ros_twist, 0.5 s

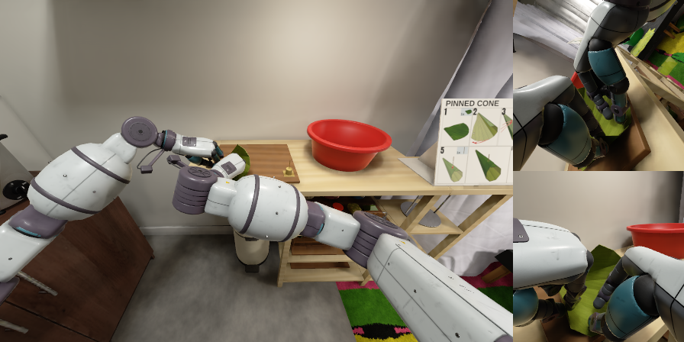R 765 103 37, 64 20 -74, 58 -75 30, 0, tips 22 44 153, 24 74 155, 8 55 93. L 796 148 53, 46 -28 -84, 0 95 -32, 0, tips 22 -48 153, 25 -66 155, 9 -55 83. Base. Head 0 36. Camera 266 0 403, 81 0 -58, 0 -100 0

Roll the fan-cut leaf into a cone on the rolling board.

right_twist: {linear: {x: -0.001, y: 0.000, z: 0.000}, angular: {x: 0.00, y: 0.00, z: 0.00}}
right_gripper: {position: 0.002}
right_thumb: {thumb_x: -0.001, thumb_y: -0.002, thumb_z: 0.002}
right_index: {index_x: 0.000, index_y: 0.000, index_z: 0.000}
right_middle: {middle_x: 0.000, middle_y: 0.000, middle_z: 0.000}
left_twist: {linear: {x: -0.001, y: 0.010, z: -0.011}, angular: {x: -0.05, y: -0.07, z: -0.07}}
left_gripper: {position: 0.000}
left_thumb: {thumb_x: 0.000, thumb_y: 0.000, thumb_z: 0.000}
left_index: {index_x: 0.000, index_y: 0.000, index_z: 0.000}
left_middle: {middle_x: 0.000, middle_y: 0.000, middle_z: 0.000}
cmd_vel: {linear: {x: 0.000, y: 0.000}, angular: {z: 0.000}}
head: {pan: 0.00, tilt: 0.00}
